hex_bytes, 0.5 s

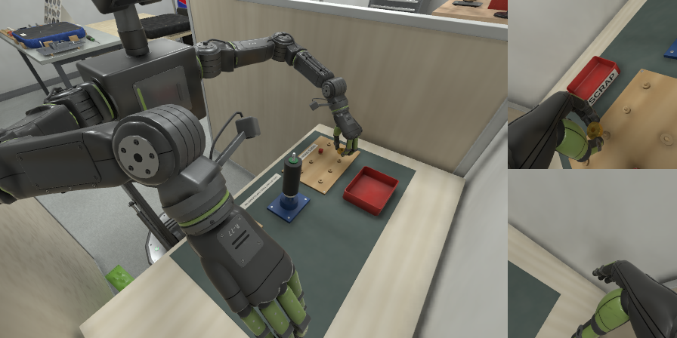R -1 335 132, 0 100 0, 77 0 -64, 96, tips 15 -12 123, 21 106 124, 4 106 125, -13 107 122, -28 104 102. L 305 580 717, 1 100 0, -51 0 86, 22, tips 14 -28 124, 24 -64 125, 6 -66 125, -10 -43 56, -22 -42 51. Base. Camera 645, -2 68 73, 100 3 0

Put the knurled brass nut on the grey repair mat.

80080080080080080000080080080080080080080080080080080080080080080080780A92F800800800ED6800800800800800800800800800800800800800800800800800800
